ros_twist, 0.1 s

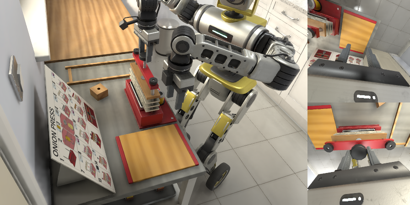R 409 -126 271, 0 0 -100, -23 -97 0, 46. L 509 125 271, -1 0 -100, 34 94 0, 48. Base. Camera 990 495 801, -54 -51 -67, -73 68 6

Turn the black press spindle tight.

right_twist: {linear: {x: -0.003, y: 0.004, z: -0.003}, angular: {x: 0.00, y: 0.00, z: -2.07}}
right_gripper: {position: 0.042}
left_twist: {linear: {x: 0.000, y: 0.000, z: 0.000}, angular: {x: 0.00, y: 0.00, z: 0.00}}
left_gripper: {position: 0.048}
cmd_vel: {linear: {x: 0.000, y: 0.000}, angular: {z: 0.00}}
